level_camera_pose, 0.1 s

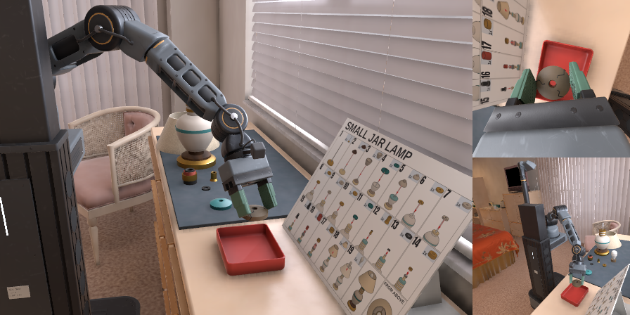R 44 386 799, 31 81 -49, -84 0 -54, 56. Base. Camera 498, 0 33 94, 100 0 0
R511597450531581451416500446056 B500500500

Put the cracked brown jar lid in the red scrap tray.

R511600450532581451417500445049
